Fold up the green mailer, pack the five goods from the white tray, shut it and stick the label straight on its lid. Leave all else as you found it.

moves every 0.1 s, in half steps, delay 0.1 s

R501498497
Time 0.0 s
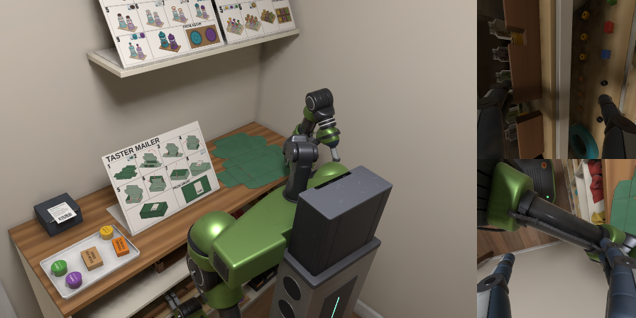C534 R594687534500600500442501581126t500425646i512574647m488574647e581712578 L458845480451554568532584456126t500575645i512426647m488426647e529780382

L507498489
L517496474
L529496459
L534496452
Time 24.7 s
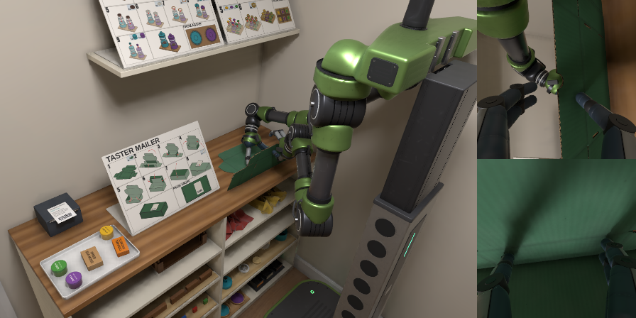C534 R545740605540584463573496568126t500424646i512575647m488574647e601667587 L559703580467538586513593465060t500539645i512463646m488462646e574692454

R513478499515500514500 L586568402
R518458499519498521500t500502501 L588566397505500501500t500488500i500512500m500512500
R522442494522498524500t500502500i500497501 L588564397507500503500t500496499i500503499m500503499
R537446480525498527500t500500499i500503499 L580574404509502504500t500487497i500510498m500510498
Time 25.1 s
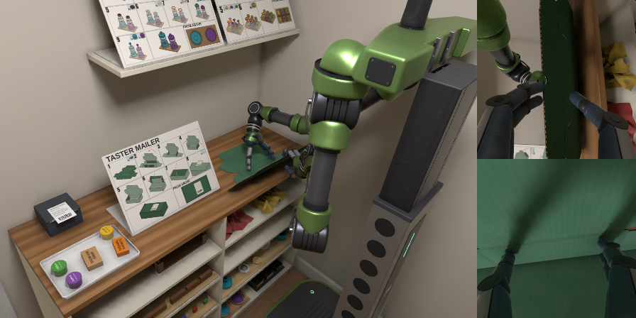C534 R546737605533589470573496568126t500426646i512570648m488574647e610677580 L572714565466536587513593466035t500526645i512475647m488474647e563687438

R554456466526498529500t500499499i500504498 L569584417512502505500t500498500i500501500m500501500
R564466455527498530500 L560596429514502503500t500489497i500509498m500509498
R567474453528500532500 L552600439515502505500t500503501i500499501m500499501
R561490454531500533500 L533602462515502505500t500503501
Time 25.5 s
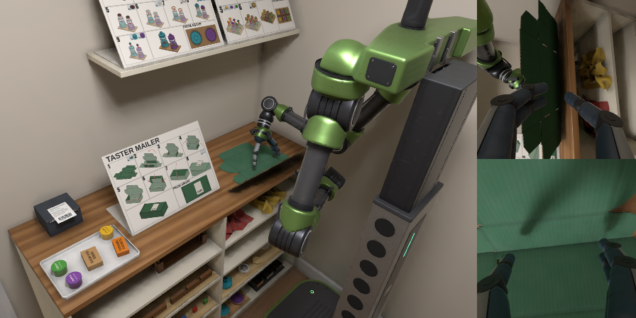C534 R553730600518597484573498568126t500425645i512573647m488574647e627687568 L584727551465529589510596473021t500518644i512480645m488480645e549684438

R554508454531500533500i500501500 L513596483515500505500
R546524456523500523500 L502568496511500503500m500499501
R540534462513500513500 L500538500
R532542467
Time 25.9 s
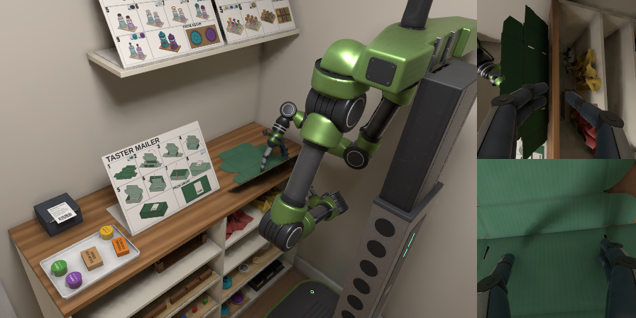C534 R561732594502600499573499568126t500425645i512574647m488574647e643692555 L586741548464521591508598480027t500523645i512478646m488478647e548685442

R524548474
R516546484
R511540491
R506536494
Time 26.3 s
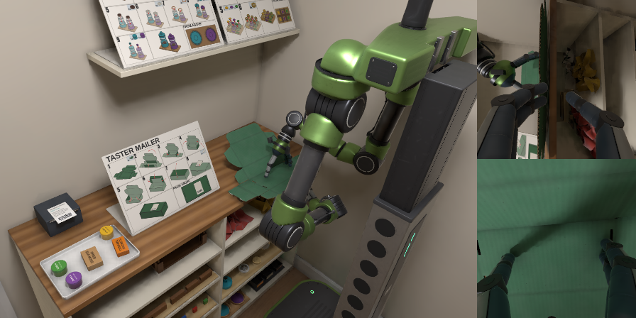C534 R564738590500600500573499568126t500425645i512574647m488574647e647693552 L586742548465521591508598480028t500523645i512478646m488478647e548685442

R505532497
R505526497
hold
Rm500498501
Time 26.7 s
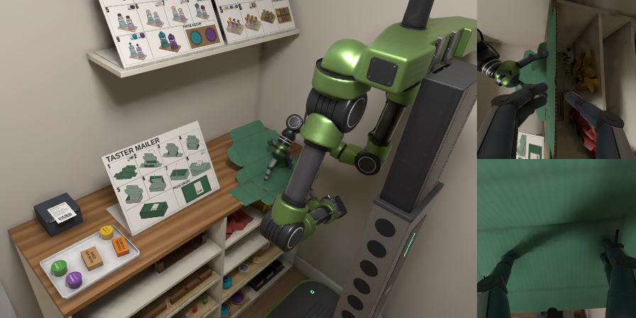C534 R565741590500600501573499568126t500425645i512575646m488576646e647693552 L586742548465521591508598481028t500523645i512478646m488478647e548685442

Ri500498501m500497501
Rt500500501
Ri500497501
Rm500496501
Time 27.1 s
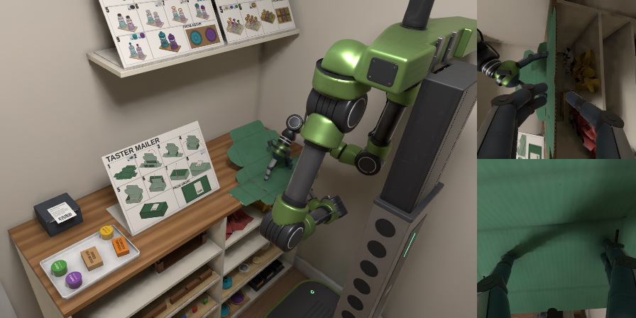C534 R565741590500600501573500568126t500425645i512575646m488576646e648693552 L586742548465521591508598481028t500523645i512478646m488478647e548685442

hold
L498500504
Rt500501500m500496502
hold
Ri500497502
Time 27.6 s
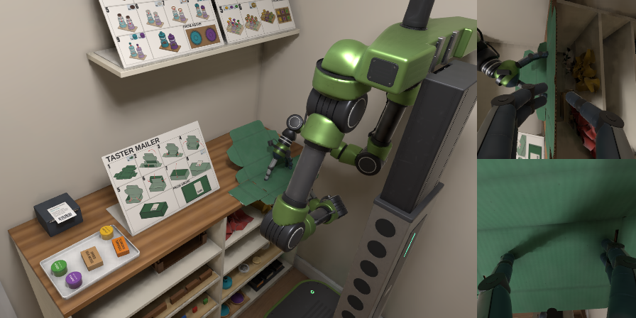C534 R565741590499600501573500568126t500424646i512575646m488575645e648693552 L586742548465521591508598481028t500523645i512478646m488478647e548685442

Ri500496502m500495502
Rm500495503
Rt500501501m500494503
L488500512
Rt500502501 L472502528500502500500
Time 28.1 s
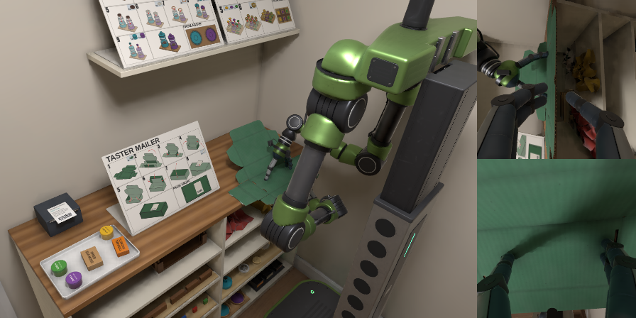C534 R565741590500600501573499568126t500424645i512575646m488575646e648693552 L586742548465521591508598481028t500523645i512478646m488478647e548685442

Ri500496502 L457502542
Rm500494502 L449502551500504500500
Ri500495502m500493502 L453488546
L468466533
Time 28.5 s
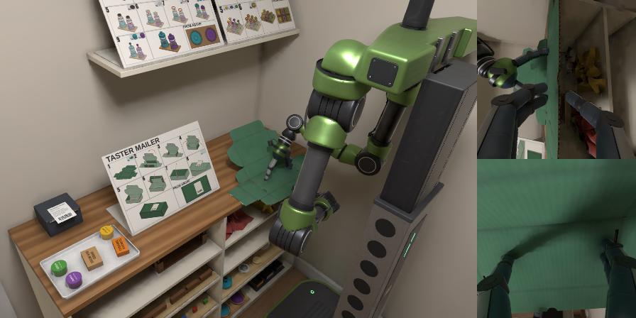C534 R565741590500600501573499568126t500424645i512575647m488575646e648693552 L580742555466521592507598480028t500523645i512478646m488478647e554685438

Rm500493503 L478446522
Rm500493503 L482434520
L475430529
Rt500503501 L465434539t500495499
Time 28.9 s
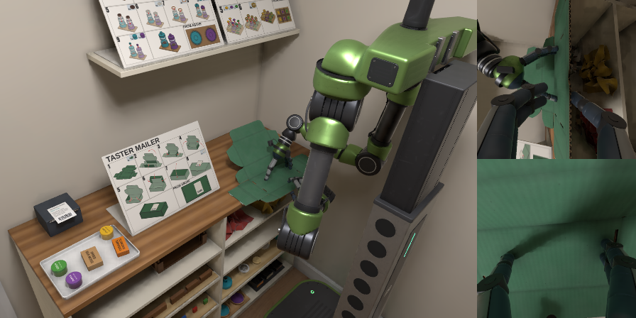C534 R565741590500600501573499568126t500424645i512574647m488575646e648693552 L575733559467522592508598480033t500529646i512478646m488478647e559685434

L456448552t500492499
Ri500495502m500492503 L450464557t500491499
L447482559t500491499
L449498558t500490499
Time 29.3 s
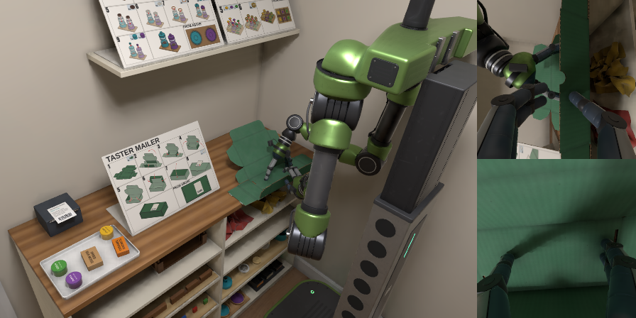C534 R565741590500600502573499568126t500424645i512574647m488575646e647693552 L569727566467522592508598480030t500525646i512478646m488478647e567686436

L457508549t500492499
L472510531
Rt500504501 L496504505
Rm500491503 L526496473t500502500
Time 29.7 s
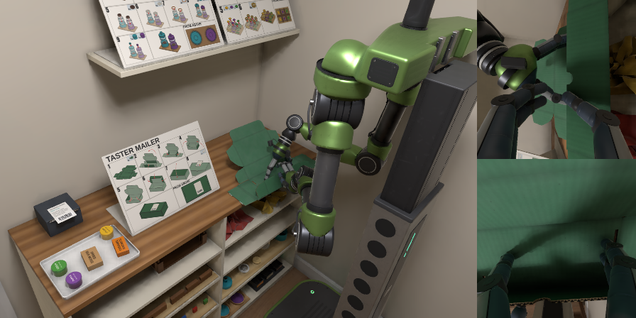C534 R565741590500600501573499568126t500424645i512574647m488575646e647693552 L564727572467521592507598480021t500517645i512478646m488478647e571688439

Rt500504502i500494502 L545492443492500498500t500510501i500494500m500494500
L553498417477500493500t500513501
L539502416474494480500t500514501
L514504434481482465500t500511500
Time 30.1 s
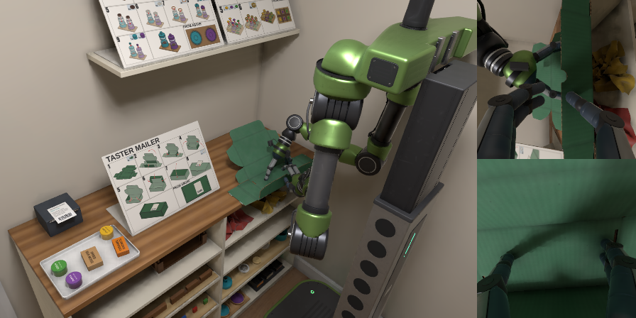C534 R565741590500600502573499568126t500424645i512574646m488575646e647693552 L570726562467527590510596474034t500525645i512474646m488474647e566686435

Rt500505502 L491502454492470451500t500503500
L478502467499462443500t500499500
Rm500490504 L476500472502458441500
L475502473505456441500
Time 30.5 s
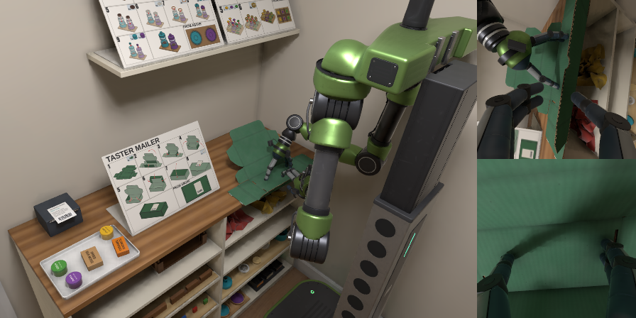C534 R565741590500600501573499568126t500424645i512574646m488575646e648693552 L569727554462541583538588473041t500530645i512472646m488472647e565683429

L476504472506456443500
L476504472506454443500
L478504471507454445500
Rt500505503 L480506470508454444500
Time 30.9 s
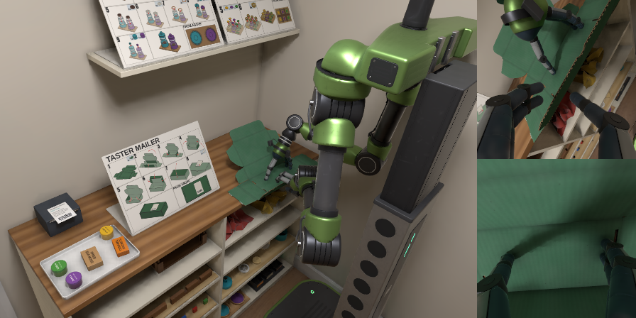C534 R565741590500600501573499568126t500424645i512574646m488575646e647693552 L565728548457553573572569492040t500529645i512472646m488472647e573681424

Rm500489504 L480506470510452446500
L482506469510452446500
Ri500494502 L483506471512452446500
Rt500506502 L484508470512452446500
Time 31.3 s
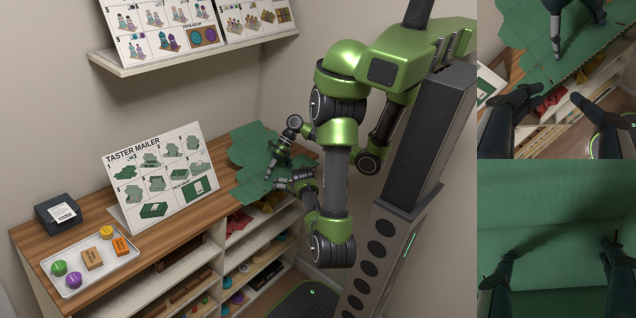C534 R565741590500600501573500568126t500424646i512574646m488575647e647693552 L562729543457563564589543517040t500529645i512472646m488472647e580678419

L486510469513452448500
L486510469512450449500
Rt500506502 L481512467508450451500
L470514465500452453500
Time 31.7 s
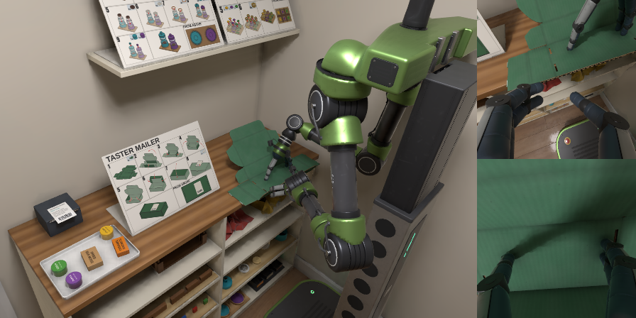C534 R565741590500600501573499568126t500425646i512574646m488575646e647693552 L560730538459570558589518541040t500529645i512472646m488472647e587675417

Rt500506502m500488504 L454518462490454455500
L436522459474458457500
Ri500494503 L436520463472466465500
L452514475
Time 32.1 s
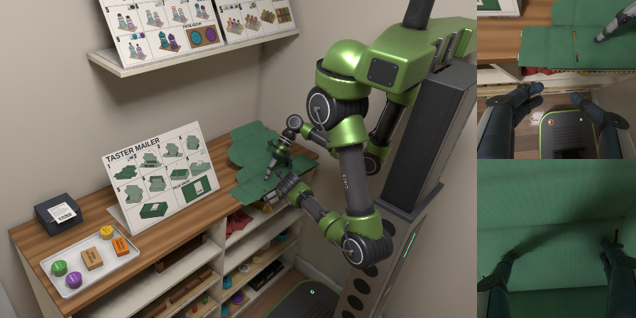C534 R565741590500600501573499568126t500425645i512574646m488575646e647693552 L553734532465583543579501562040t500529645i512472646m488472647e600675421

L476508487489490490500
hold
hold
Rm500488504
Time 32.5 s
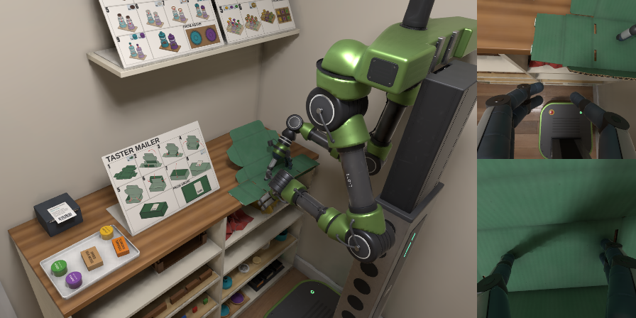C534 R565741590500600502573499568126t500425645i512574647m488575647e647693552 L549735529469588535574500567040t500529645i512472646m488472647e606678430

L494502506
L476514526503498505500
Ri500493502m500487504 L456526547508498509500
L448520557508498509500
L448502554
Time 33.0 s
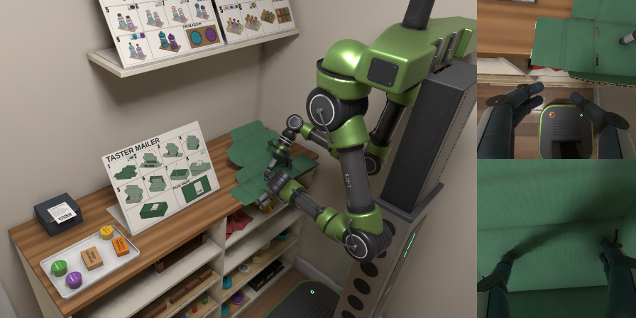C534 R565741590500600502573499568126t500425645i512574647m488574647e647693552 L546737532467587536574500567040t500529645i512472646m488472647e604680432

Rt500507503 L457488553501500502500
Ri500494502 L465480558496500498500
L477480567487500489500
L493482574479500480500
